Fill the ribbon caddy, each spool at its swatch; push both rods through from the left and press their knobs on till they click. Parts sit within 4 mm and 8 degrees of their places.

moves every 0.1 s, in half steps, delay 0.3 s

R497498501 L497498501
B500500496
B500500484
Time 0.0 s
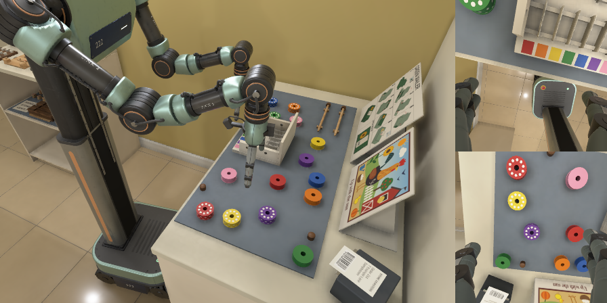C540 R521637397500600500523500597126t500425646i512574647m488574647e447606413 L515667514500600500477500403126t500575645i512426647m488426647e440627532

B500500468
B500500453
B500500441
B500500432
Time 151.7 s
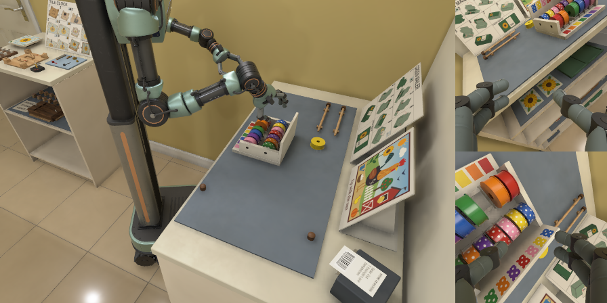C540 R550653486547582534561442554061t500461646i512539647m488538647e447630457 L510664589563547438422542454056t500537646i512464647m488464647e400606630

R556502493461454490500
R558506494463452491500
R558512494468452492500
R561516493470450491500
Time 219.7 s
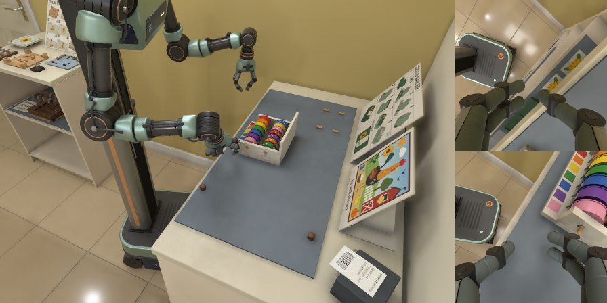C540 R502679458517585550595472516042t500470645i512529646m488529647e413627427 L518673569495600497597506524016t500517645i512484646m488484646e442629576

hold
hold
hold
hold
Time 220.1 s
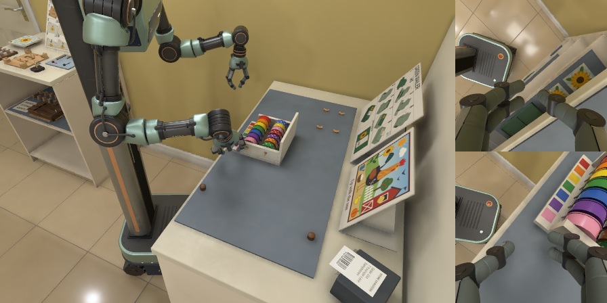C540 R505679461513585551593472524042t500470645i512529646m488529647e419627424 L512673573495600496594506533016t500517645i512484646m488484646e437629574

hold
hold
hold
hold
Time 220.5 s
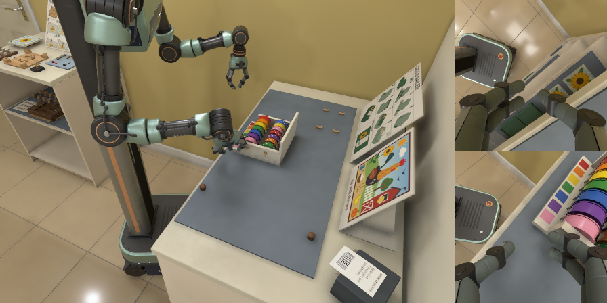C540 R505679461513585551593472524042t500470645i512529646m488529647e418627424 L512674573495600496594506532016t500517645i512484646m488484646e437629574

R498496499
R491480492493502500500
R482464479485504502500
R470462458475508506500
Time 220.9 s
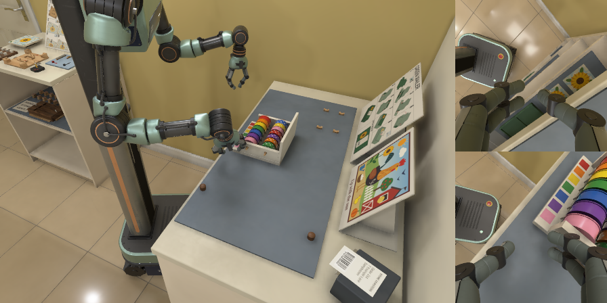C540 R505679461513585551593472524042t500470645i512529646m488529647e418627424 L512674573495600496594506532016t500517645i512484646m488484646e437629574

R457470436467510508500
R448480421460510508500
R443488413456512510500
R440496411453514511500
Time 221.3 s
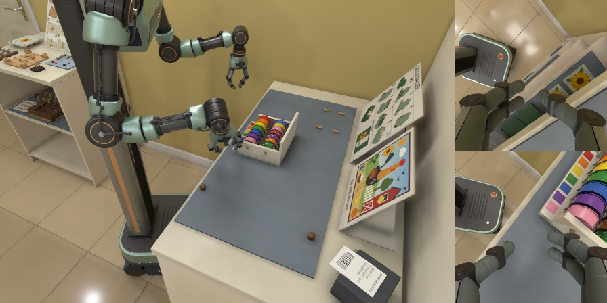C540 R500672452512593535595479523042t500470645i512529646m488529647e414625419 L512674573495600496594506532016t500517645i512484646m488484646e437629574

R442502412454512509500
R449512426460510508500
R458522439467508508500
R472528461478506505500
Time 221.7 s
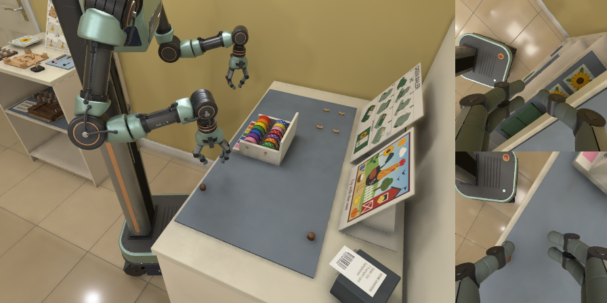C540 R489671436508599508598491520042t500470645i512529646m488529647e409621413 L512673573495600496594506532016t500517645i512484646m488484646e437629574

R485528479486504503500
R494516494492502502500
hold
hold
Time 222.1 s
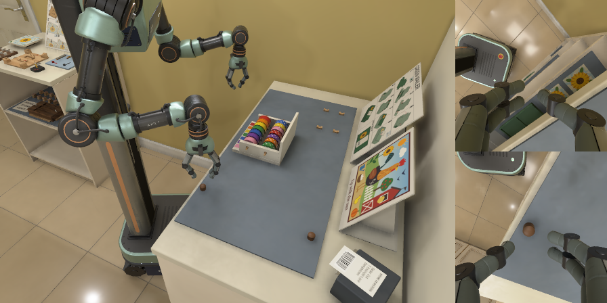C540 R482677424503599486599499515042t500470645i512529646m488529647e403620415 L512674573495600496594506532016t500517645i512484646m488484646e437629574

hold
R496518500
R493534500m500499499
R494540501
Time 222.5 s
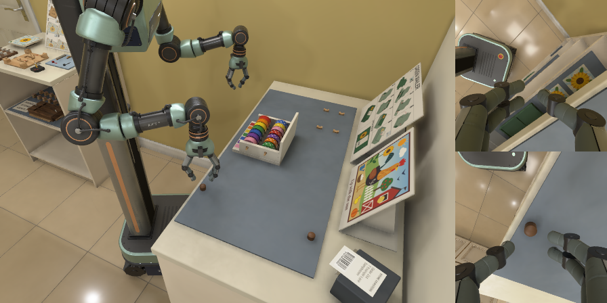C540 R482677424502599484599500515042t500470645i512529646m488529647e403621417 L512674573495600496594506532016t500517645i512484646m488484646e437629574

R497534501m500499500
R497528501t500503500i500498500m500498500
R497522501i500497500
R497514501t500504500i500496500m500495500
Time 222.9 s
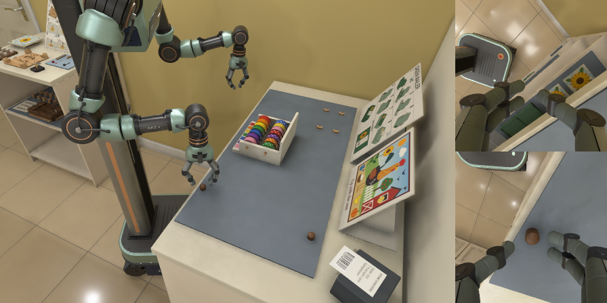C540 R481685424502599484599500515041t500470645i512529646m488528646e402622421 L512674573495600496594506532016t500517645i512484646m488484646e437629574

Rt500504500i500496500
Rt500504500i500496500m500496500
Rt500504500i500496500m500496500
Rt500504500i500496500m500496500
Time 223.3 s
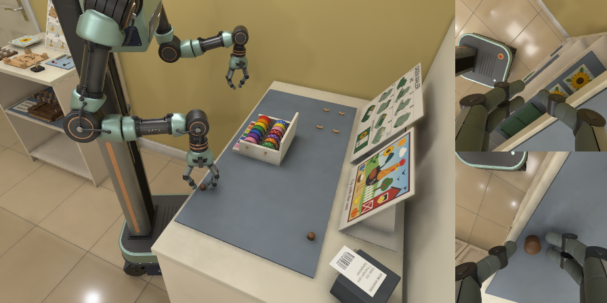C540 R481688424502599485599500515035t500474645i512526646m488525646e402622422 L512674573495600496594506532016t500517645i512484646m488484646e437629574

Rt500504500i500496500m500496500
Rt500504500i500496500m500496500
Rt500504500i500496500m500496500
Rt500504500i500496500m500496500
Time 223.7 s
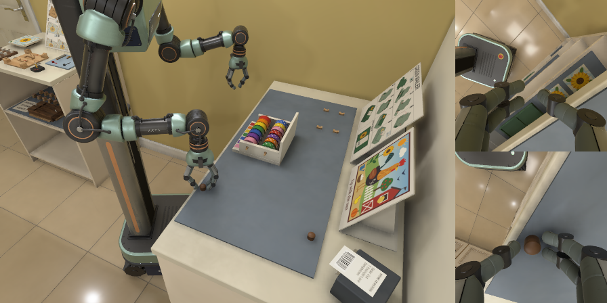C540 R481688424502599485599500515024t500479645i512521646m488520646e402622422 L512674573495600496594506532016t500517645i512484646m488484646e437629574

Rt500504500i500496500m500496500
Rt500504500i500496500m500496500
Rt500499500i500496500m500501500
Ri500496500m500501500
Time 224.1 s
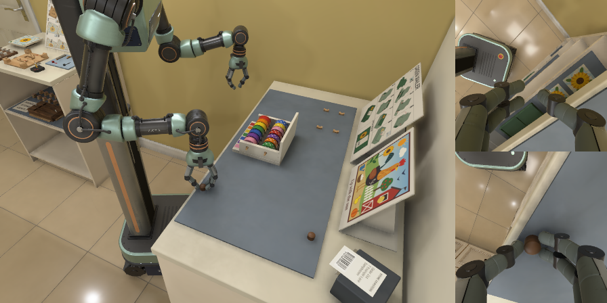C540 R481688424502599485599500515017t500483645i512517646m488517646e402622422 L512674573495600496594506532016t500517645i512484646m488484646e437629574

Rt500503499i500499500m500497499
Rt500509497i500498499m500494498
R498496499 L498496499500498500500t500497500i500504500m500503500
R498478499504502500500i500497498m500494498 L504486493497488501500t500496500
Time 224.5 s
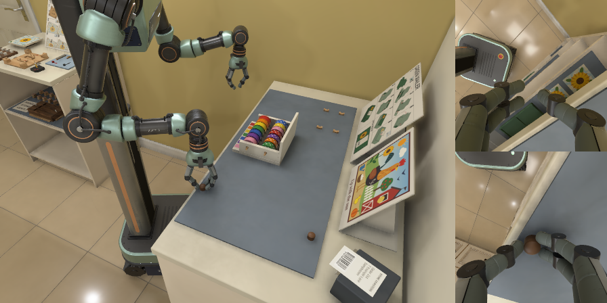C540 R481688424502599484599500515016t500482646i512513647m488517647e402622422 L512674573495600496594506532016t500517645i512484646m488484646e437629574

R501462503510502499500i500496498m500493498 L511476486494476501500i500505500m500504500
R509456508522506495500t500507498 L523478470491464504500t500496500i500505500m500504500
R519462514535510493500m500492498 L535488456489456507500t500496500i500505500
R531472522546514494500t500508497 L542498448488448509500t500496500i500505500m500504500
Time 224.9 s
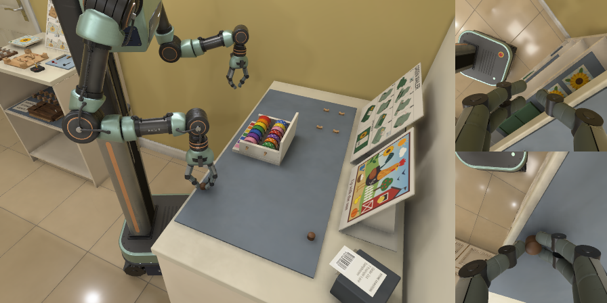C540 R481684424502599488599499514013t500485645i512514646m488516647e402620418 L513671572495600494591507540010t500514645i512487647m488487646e439629574

R539482532555516494500t500509496i500495498m500491497 L543502446486444510500t500496500i500505500m500504500
R542490535558516494500t500510496i500494498m500490496 L541506450484442511500t500496501i500504500
R542496535556516493500 L538506453483442513500t500496501i500503500m500504501
R541500537557516491500 L536508457484444514500t500499500i500501500m500501500
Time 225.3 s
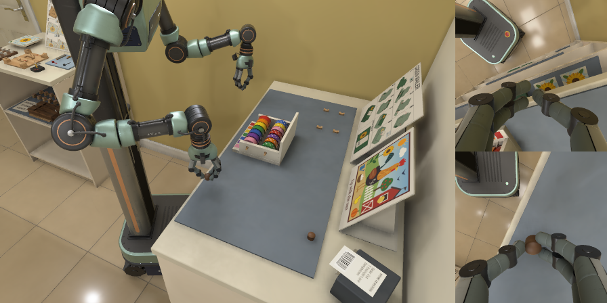C540 R486679428506599511600493506013t500485645i512514646m488516647e406614402 L520670563493599485575515565002t500510645i512492647m488490646e445628570

R540500534557518491500 L534508457486446515500t500496498i500504499m500503499
R539502532557518491500 L535508456485444517500t500493497i500506498m500505498
R540506534555516492500 L535508456485444517500t500489495i500509496m500508497
R541508537556516493500 L535510456486444519500t500493497i500506497m500505498
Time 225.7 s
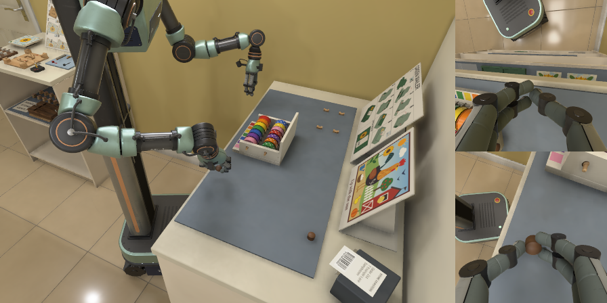C540 R495678436514586549599489491012t500485645i512513646m488516647e411608391 L529672552492595471541529586000t500506646i512495647m488494647e454626567

R538508540556516493500 L534510457487446520500t500499499i500502499m500501500
R538508540555516492500 L535510456487446520500m500499500
R539510543555516492500 L536512454489444521500m500501500
R536510541547514492500 L533514455491446522500m500501500
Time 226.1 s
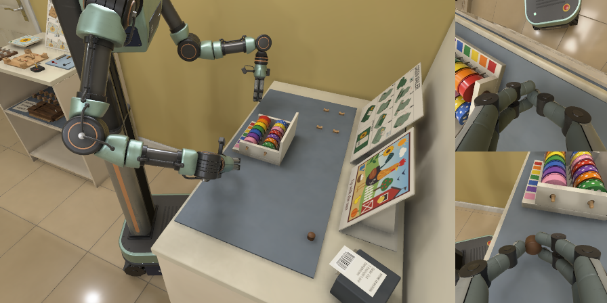C540 R504679443526560576596491475012t500485645i512513646m488516647e415613397 L536674542493591459500541591000t500504645i512497646m488496646e460624565

R531510538541512495500 L532516452491448522500
R521508530531510496500 L529518454492452521500
R512508522520506498500 L522518462494460517500
R504504512510504499500 L512516472497470512500
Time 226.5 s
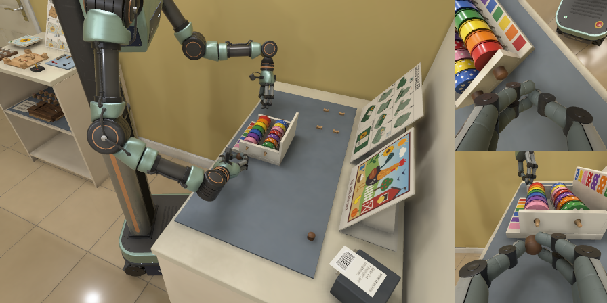C540 R514681453538524589592498461012t500485645i512513646m488516647e425624412 L545678531497586450455544578000t500505645i512497646m488495646e467620560

L503514483497480508500
L498506492500488504500
R497498501 L497500498499496502500
hold
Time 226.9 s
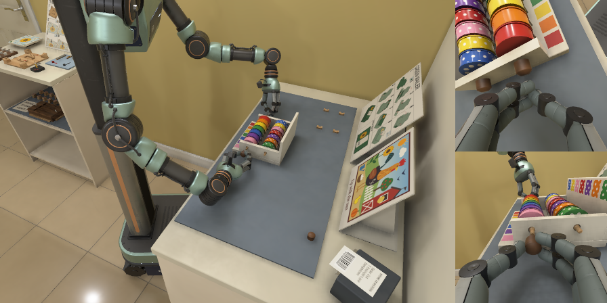C540 R516682456542515590591501458012t500485645i512513646m488516647e429626416 L548682524500585447434540564000t500505645i512497646m488495646e470618557

hold
hold
L499498502
R500496504 L497498501
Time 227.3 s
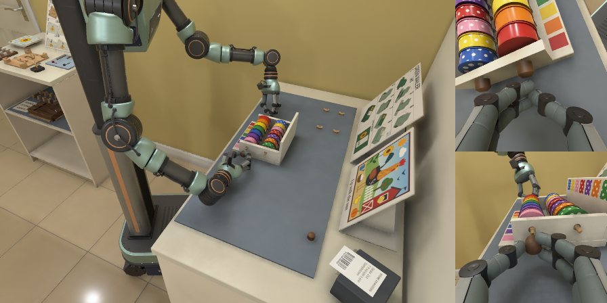C540 R516682456541515590591501458012t500485645i512513646m488516647e429626416 L548682524500584446432540562000t500505645i512497646m488495646e470618557

R501494510 L497498498
R502494515 L496498495
R502496515 L496498495
R502496515 L495498497
R505498515 L495498497
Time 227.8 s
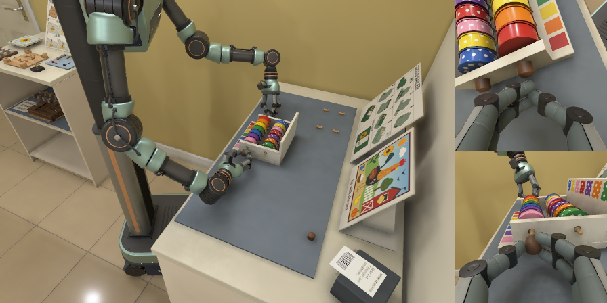C540 R516682457542515590591501458012t500485645i512513646m488516647e429626417 L548682523500584446433540562000t500505645i512497646m488495646e470618557

R505498515
R503498514 L495498497t500497499
R502498513
R501498510
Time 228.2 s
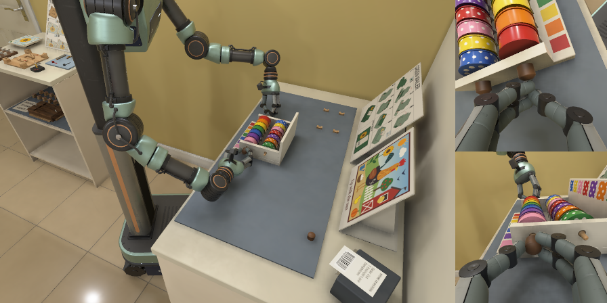C540 R517682460541515590591501458012t500485645i512513646m488516647e429626418 L548682523500584446433540562000t500505645i512497646m488495646e469619557

R500498507 L495498497
Lt500498499
hold
hold
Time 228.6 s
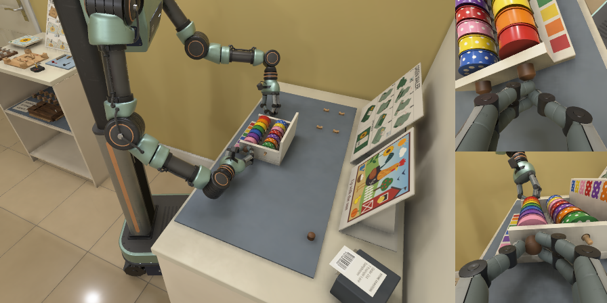C540 R518682462541515590591501458012t500485645i512513646m488516646e429627420 L548682523500584446433540562000t500505645i512497646m488495646e469619556

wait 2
Rt500507497i500496499m500492497
Rt500502499i500499500m500497499
Rt500499500i500501500m500501500
Rt500498500i500502500m500502500
Rt500497500i500503500m500503500
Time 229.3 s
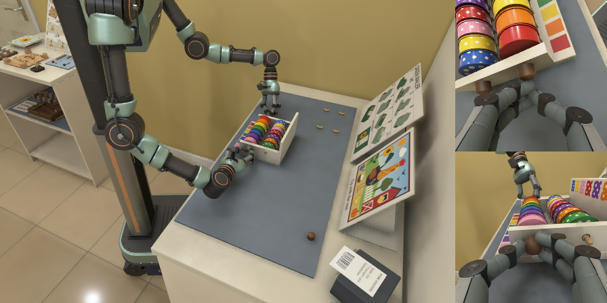C540 R518682462541515590591501458013t500485645i512513646m488516646e429627420 L548682523500585447433540562000t500505645i512497646m488495646e469619556

Rt500496500i500505500m500504500
Rt500491500i500509500m500508500
Ri500508500
Rm500504500
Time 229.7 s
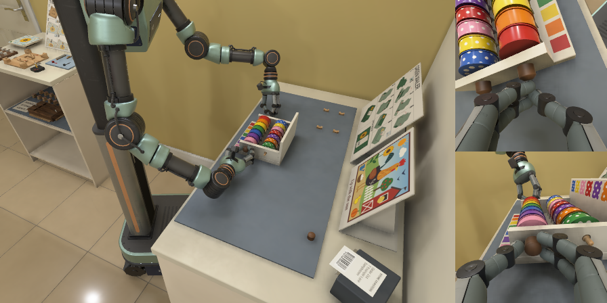C540 R519681462541515590591501458019t500482645i512516646m488519647e430627420 L548682523500584446433540562000t500505645i512497646m488495646e469619556

Ri500503501
hold
R495498492
R492498483i500501500
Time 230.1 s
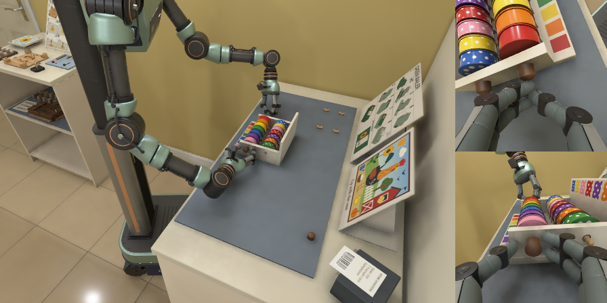C540 R518682462541515590591501458034t500474645i512524646m488525647e430627420 L548682523500584446433540562000t500505645i512497646m488495646e469619556

R491498469
R497498460
R516498463
R532500475
R530498493
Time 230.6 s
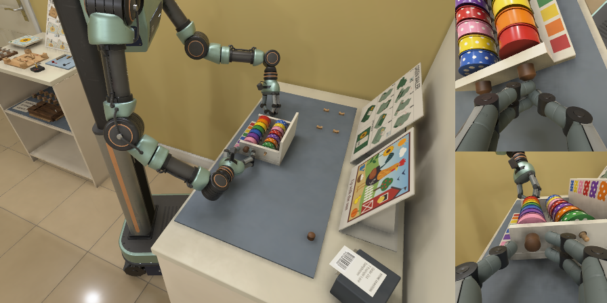C540 R517682458541515590591501458034t500474645i512525647m488525647e430626417 L548682523500584446433540562000t500505645i512497646m488495646e469619556

R515498510
R503498514
R502498513 L495496497
R502498513 L493496493
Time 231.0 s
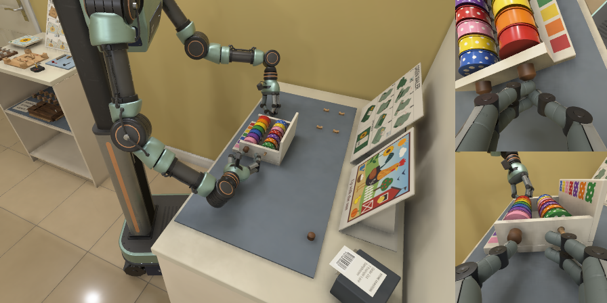C540 R523682453541515590591501458035t500474645i512526647m488525647e436625416 L548682523500584447433540562000t500505645i512497646m488495646e469619556

R505498515t500498501 L493498489
R507498519 L491498485t500497499
R508498521 L489498484
R508498521t500497502
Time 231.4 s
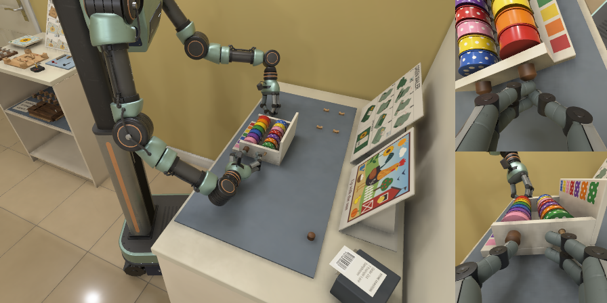C540 R523682455541515590591501458033t500475644i512526647m488525647e437626417 L548682523501585447433540562000t500506645i512499645m488496646e469619556

Lt500497499i500498501
Rt500496503
hold
Lt500498498i500497501
